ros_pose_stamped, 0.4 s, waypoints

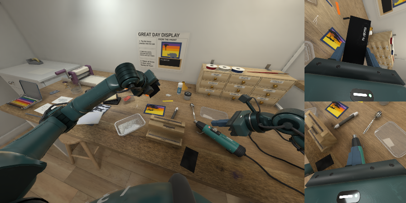R 470 -191 89, 43 57 -70, 80 -61 0, 0. L 541 114 191, 76 -21 -61, 32 -71 63, 60. Base. Camera 114 19 448, 77 17 -61, 22 -98 0
right_pose: {position: {x: 0.4699, y: -0.1912, z: 0.0889}, orientation: {x: -0.826, y: -0.409, z: -0.348, w: 0.173}}
right_gripper: {position: 0.0000}
left_pose: {position: {x: 0.5415, y: 0.1141, z: 0.1913}, orientation: {x: 0.850, y: 0.292, z: 0.364, w: 0.246}}
left_gripper: {position: 0.0596}
base: {forward: 0.0000, left: 0.0000, turn_left: 0.000}

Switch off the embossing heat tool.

right_pose: {position: {x: 0.4689, y: -0.1915, z: 0.0859}, orientation: {x: -0.826, y: -0.409, z: -0.348, w: 0.172}}
left_pose: {position: {x: 0.5406, y: 0.1138, z: 0.1916}, orientation: {x: 0.851, y: 0.290, z: 0.363, w: 0.246}}
left_gripper: {position: 0.0572}
